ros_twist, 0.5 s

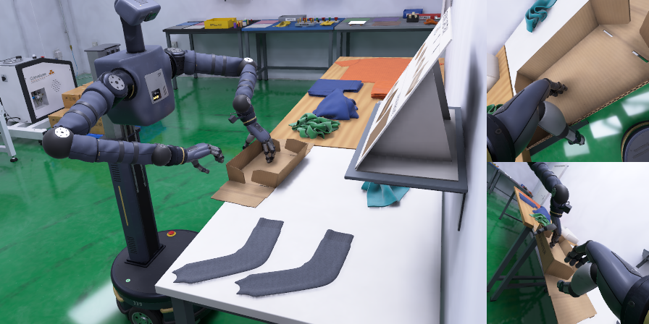R 411 -161 898, 30 46 -83, 46 70 55, 42, tips 15 19 124, 21 75 125, 4 75 125, -13 76 121, -27 78 109. L 485 92 830, -21 2 -98, -97 10 22, 96, tips 15 12 123, 21 -106 124, 4 -107 125, -12 -107 121, -28 -105 102. Base. Camera 1114 -1431 1575, -37 82 -42, 92 38 -8

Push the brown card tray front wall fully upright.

right_twist: {linear: {x: -0.033, y: -0.001, z: -0.035}, angular: {x: 0.12, y: -0.10, z: -0.05}}
right_gripper: {position: 0.042}
right_thumb: {thumb_x: 0.000, thumb_y: 0.000, thumb_z: 0.000}
right_index: {index_x: 0.000, index_y: 0.000, index_z: 0.000}
right_middle: {middle_x: 0.000, middle_y: 0.000, middle_z: 0.000}
right_ring: {ring_x: 0.000, ring_y: 0.000, ring_z: 0.000}
right_little: {little_x: 0.000, little_y: 0.000, little_z: 0.000}
left_twist: {linear: {x: 0.000, y: 0.000, z: 0.000}, angular: {x: 0.00, y: 0.00, z: 0.00}}
left_gripper: {position: 0.096}
left_thumb: {thumb_x: 0.000, thumb_y: 0.000, thumb_z: 0.000}
left_index: {index_x: 0.000, index_y: 0.000, index_z: 0.000}
left_middle: {middle_x: 0.000, middle_y: 0.003, middle_z: 0.001}
left_ring: {ring_x: 0.000, ring_y: 0.000, ring_z: 0.000}
left_little: {little_x: 0.000, little_y: 0.000, little_z: 0.000}
cmd_vel: {linear: {x: 0.000, y: 0.000}, angular: {z: 0.000}}
